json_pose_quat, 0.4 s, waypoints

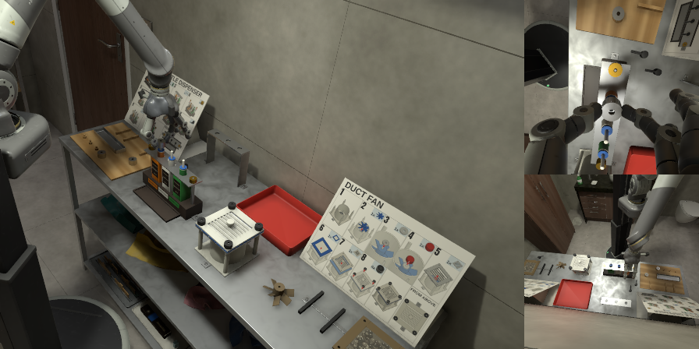R 421 -313 212, 0 0 -100, 83 -55 0, 26, tips 0 -26 175, 30 94 176, 0 23 177, -30 97 176. Base. Camera -779 -708 978, 82 2 -57, 11 -99 13
{"arm": {"position": [0.421, -0.313, 0.212], "rotation": [0.000, 0.881, 0.473, 0.001], "gripper": 0.026, "thumb": [0.000, -0.026, 0.175], "index": [0.030, 0.094, 0.176], "middle": [0.000, 0.023, 0.177], "ring": [-0.030, 0.097, 0.176]}, "base": [0.000, 0.000, 0.000]}

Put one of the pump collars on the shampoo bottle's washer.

{"arm": {"position": [0.421, -0.313, 0.205], "gripper": 0.011, "thumb": [0.000, -0.012, 0.171], "middle": [0.000, 0.002, 0.169]}}
